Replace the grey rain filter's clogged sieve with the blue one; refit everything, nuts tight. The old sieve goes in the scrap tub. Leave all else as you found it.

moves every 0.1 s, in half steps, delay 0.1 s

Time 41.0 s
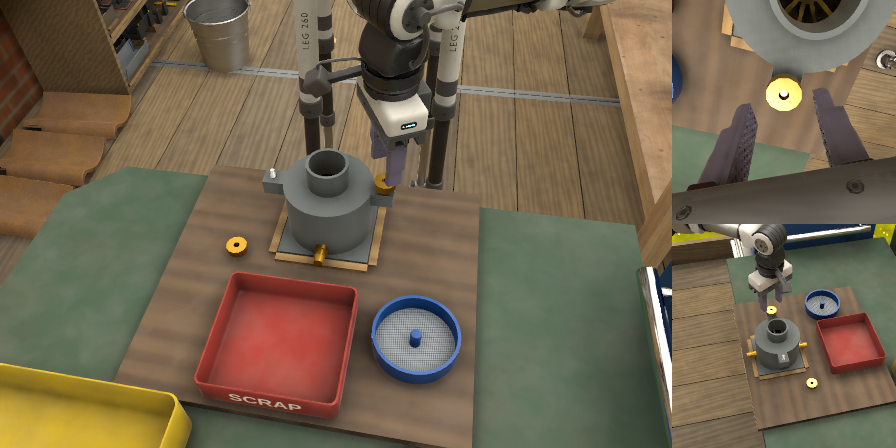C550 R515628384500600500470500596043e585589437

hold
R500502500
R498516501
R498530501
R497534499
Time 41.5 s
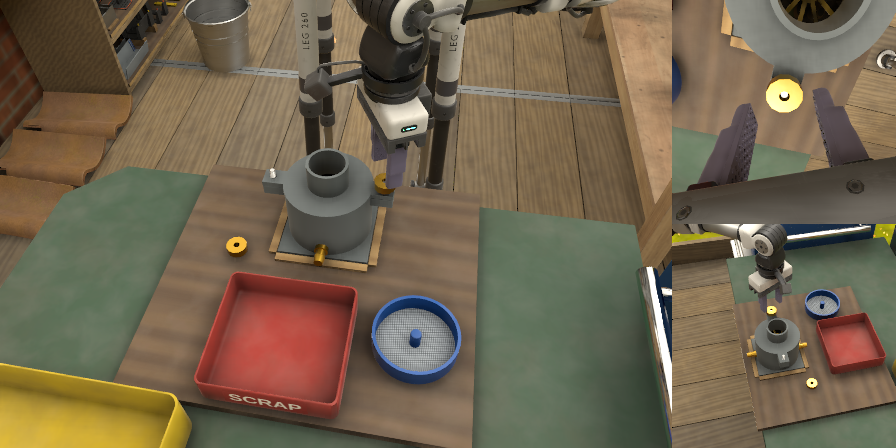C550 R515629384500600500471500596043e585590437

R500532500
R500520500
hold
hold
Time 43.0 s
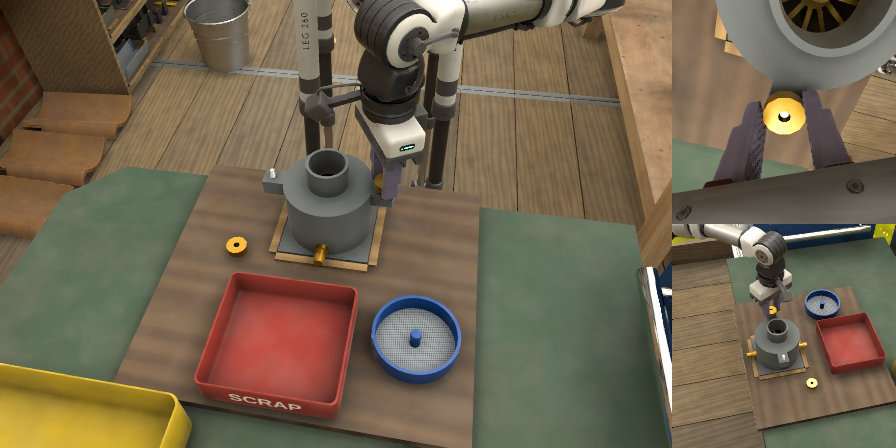C550 R515635384500600500460500592029e586592437

R500498500502398499500
R501498502500398500500e498488505
R501498502500398500500e501498502
R500498500500398500500e501508497
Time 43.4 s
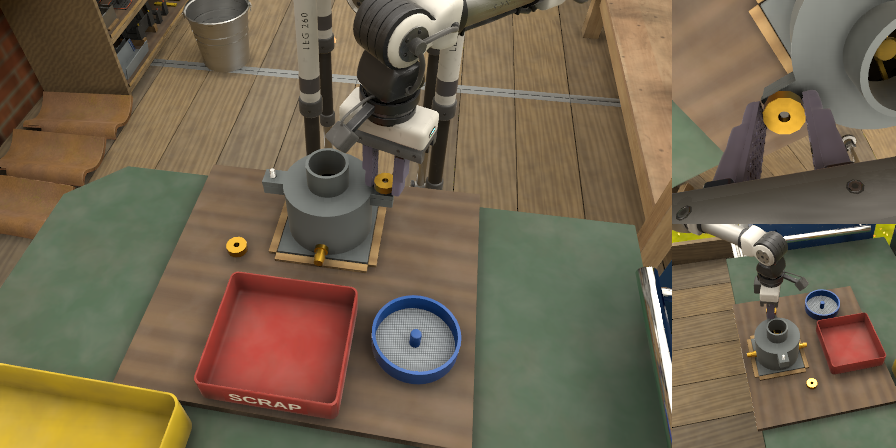C550 R515635384500600500408500540029e585586440

R498498501500396500500e500500500
R498498501501396502500e500502500
R498498501501398502500e500500500
R498498501501398502500e502496504
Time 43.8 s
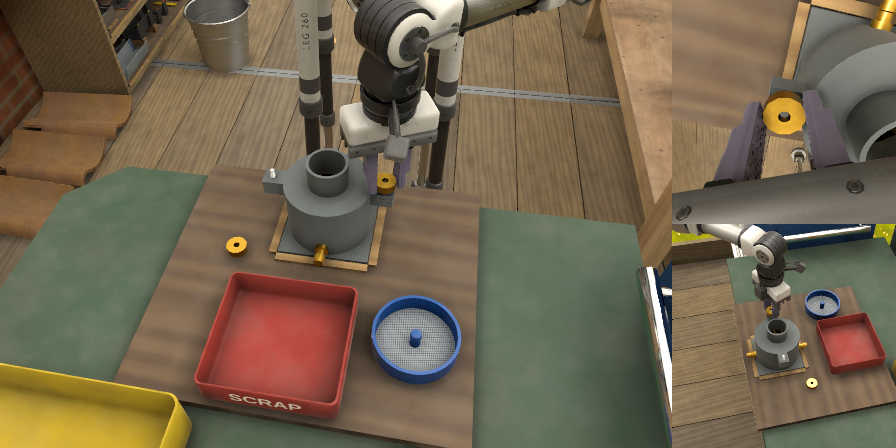C550 R515635384500600500406500466029e585586440

R498498501501396502500e502502499
R498498501500396500500e499502498
R497498499500398500500e500508496
R496498500501398502500
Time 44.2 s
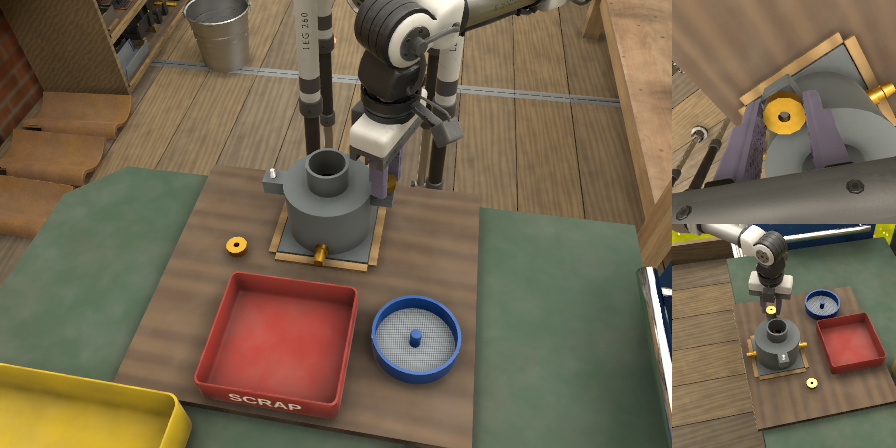C550 R515635384500600500455500411029e585586440

R497498499501402502510
R497498499500424500509e495476509
R497498499500452500500
R500500500500490500500
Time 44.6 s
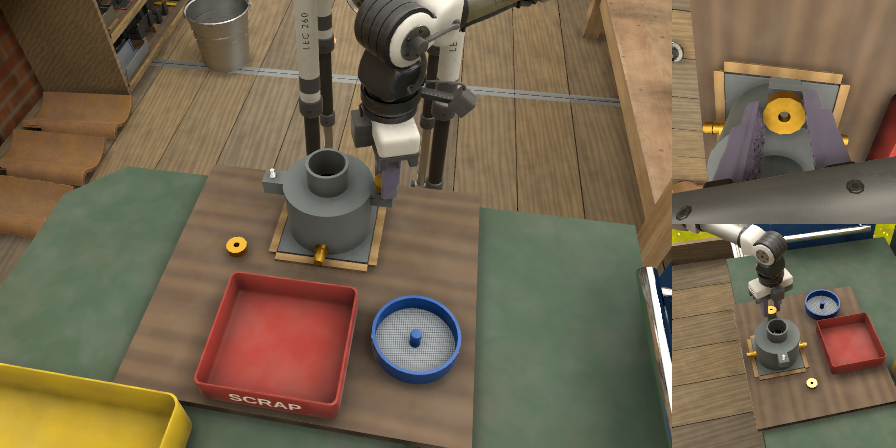C550 R515635384500600500521500402036e584582441

R502500499500526500500
R500500500500564500500
R500500500500594500500
R500500500500606500500
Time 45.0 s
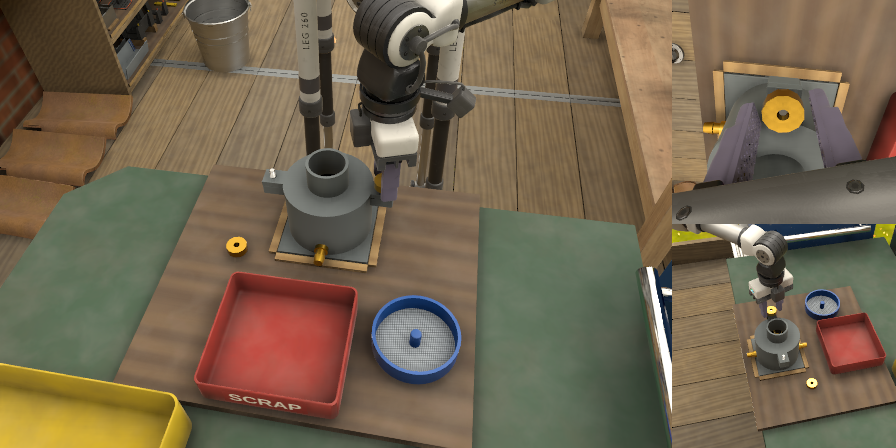C550 R515635384500600500506500400038e584584440

R500500500500608500500e505544482
R498500501500608500500
R500502500500608500500
R500500500500606500500e500510496
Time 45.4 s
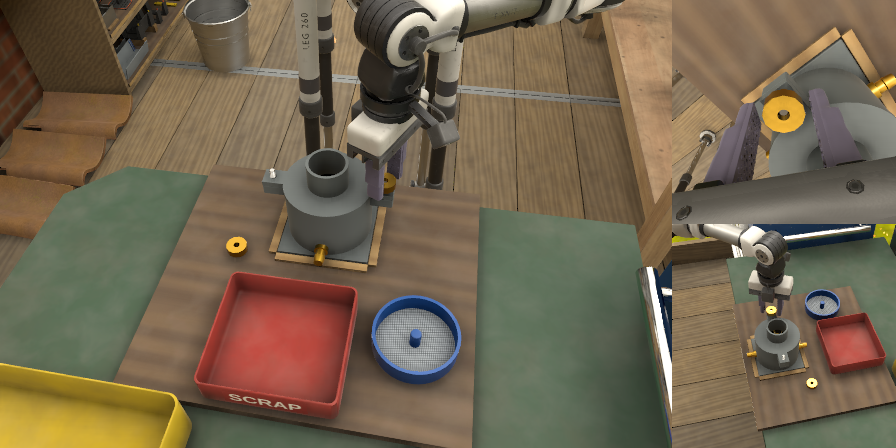C550 R515635384500600500434500425038e586593437

R500500500500606500500e499502498
R500500500500608500500e501506497
R500500500500608500500e500500500
R500500500500608500500
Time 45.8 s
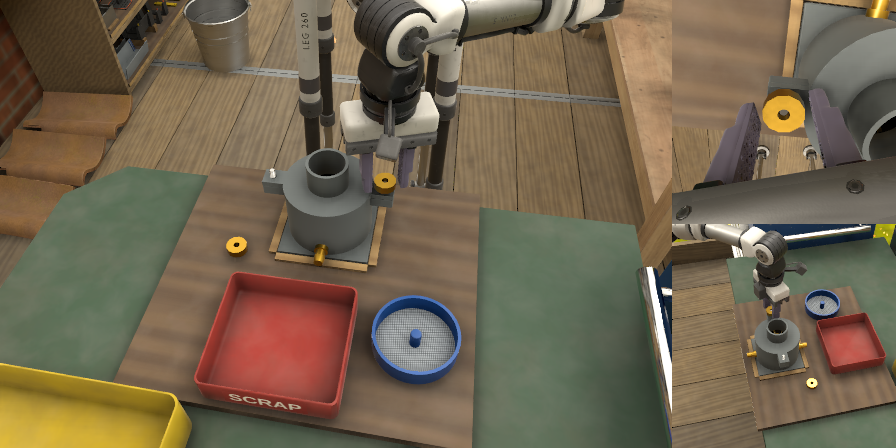C550 R515635384500600500400500494038e586595436

R500500500500608500500e502496504
R500500500500608500500e501496502
R500500500498608501500e500490504
R500500500500608500500e501498502
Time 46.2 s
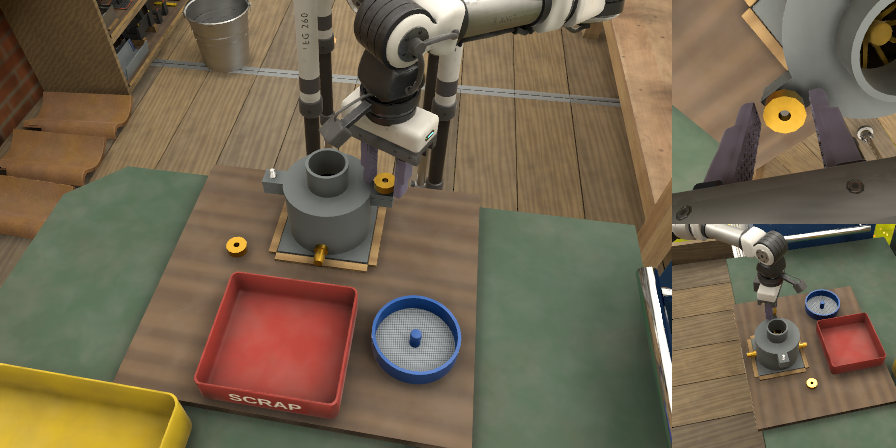C550 R515635384500600500426500567038e586595436

R500500500500606500500
R500500500500608500500e500500500
R500500500500608500500
R501498502500608500500e498494501
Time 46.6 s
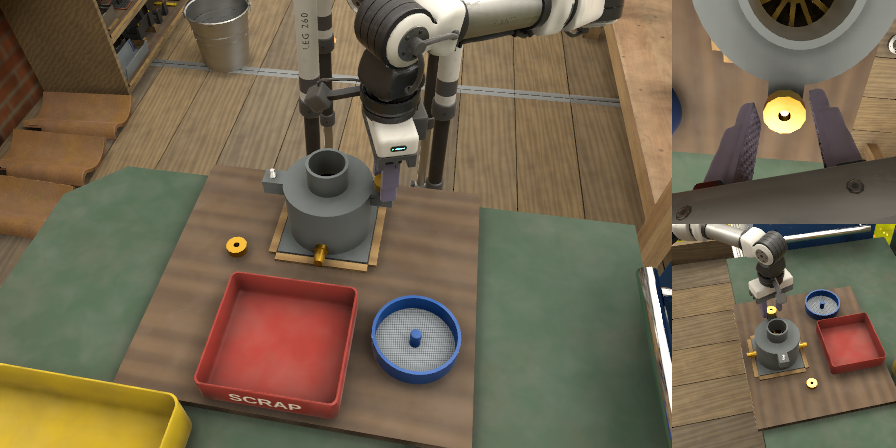C550 R515635384500600500496500600038e586595436

R500502500500608500500e501498502
R500500500500608500500e500500500
R500500500500608500500e498494501
R499500498500606500500
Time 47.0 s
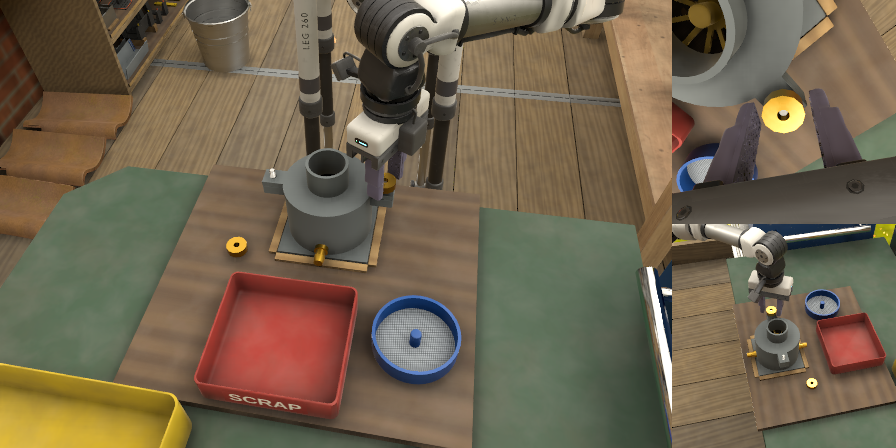C550 R515635384500600500568500573038e586595436

R500500500498606501500e500502500
R500500500500608500500e501498502
R500500500499608498500
R500500500500608500500e501518493
